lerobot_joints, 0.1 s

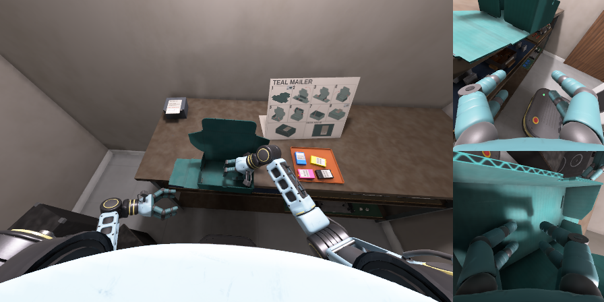R joints 11 9 -29 93 45 -79 -61, 417 7 831, 2 60 -80, 2 80 60, 34, tips 19 -25 131, 19 25 131, -19 26 132, -19 -25 131. L joints -20 9 28 81 83 -93 -10, 287 253 771, 29 -88 -38, -89 -40 24, 70, tips 19 43 131, 19 -43 131, -19 -44 131, -19 43 131. Torso joints 766. Base. Head 4 56. Camera 118 6 1454, 56 3 -83, 6 -100 0
{"right_j1.pos": 10.6, "right_j2.pos": 9.5, "right_j3.pos": -28.5, "right_j4.pos": 93.2, "right_j5.pos": 45.1, "right_j6.pos": -79.0, "right_j7.pos": -60.5, "right_grip.pos": 31, "right_thumb_x.pos": 18.6, "right_thumb_y.pos": -25.3, "right_thumb_z.pos": 130.9, "right_index_x.pos": 18.6, "right_index_y.pos": 25.0, "right_index_z.pos": 130.8, "right_middle_x.pos": -18.6, "right_middle_y.pos": 25.5, "right_middle_z.pos": 131.5, "right_ring_x.pos": -18.6, "right_ring_y.pos": -25.4, "right_ring_z.pos": 130.9, "left_j1.pos": -20.4, "left_j2.pos": 9.4, "left_j3.pos": 28.4, "left_j4.pos": 80.9, "left_j5.pos": 82.9, "left_j6.pos": -93.3, "left_j7.pos": -10.5, "left_grip.pos": 63, "left_thumb_x.pos": 18.6, "left_thumb_y.pos": 43.4, "left_thumb_z.pos": 131.3, "left_index_x.pos": 18.6, "left_index_y.pos": -42.8, "left_index_z.pos": 131.4, "left_middle_x.pos": -18.6, "left_middle_y.pos": -43.5, "left_middle_z.pos": 131.0, "left_ring_x.pos": -18.6, "left_ring_y.pos": 43.3, "left_ring_z.pos": 131.0, "t1.pos": 766.2, "forward.pos": 0.0, "left.pos": 0.0, "turn_left.pos": 0.0, "pan.pos": 3.6, "tilt.pos": 56.3}

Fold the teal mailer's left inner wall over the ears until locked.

{"right_j1.pos": 10.1, "right_j2.pos": 9.4, "right_j3.pos": -28.5, "right_j4.pos": 91.5, "right_j5.pos": 45.4, "right_j6.pos": -77.6, "right_j7.pos": -62.0, "right_grip.pos": 50, "right_thumb_x.pos": 19.5, "right_thumb_y.pos": -47.2, "right_thumb_z.pos": 132.0, "right_index_x.pos": 18.6, "right_index_y.pos": 24.8, "right_index_z.pos": 130.9, "right_middle_x.pos": -18.6, "right_middle_y.pos": 25.4, "right_middle_z.pos": 131.6, "right_ring_x.pos": -18.6, "right_ring_y.pos": -46.3, "right_ring_z.pos": 132.8, "left_j1.pos": -16.9, "left_j2.pos": 10.0, "left_j3.pos": 27.3, "left_j4.pos": 80.5, "left_j5.pos": 82.1, "left_j6.pos": -92.3, "left_j7.pos": -7.9, "left_grip.pos": 63, "left_thumb_x.pos": 18.6, "left_thumb_y.pos": 43.6, "left_thumb_z.pos": 131.3, "left_index_x.pos": 18.6, "left_index_y.pos": -43.2, "left_index_z.pos": 131.4, "left_middle_x.pos": -18.6, "left_middle_y.pos": -43.9, "left_middle_z.pos": 131.0, "left_ring_x.pos": -18.6, "left_ring_y.pos": 44.0, "left_ring_z.pos": 131.0, "t1.pos": 765.2, "forward.pos": -0.1, "left.pos": 0.0, "turn_left.pos": 0.0, "pan.pos": 3.6, "tilt.pos": 56.3}
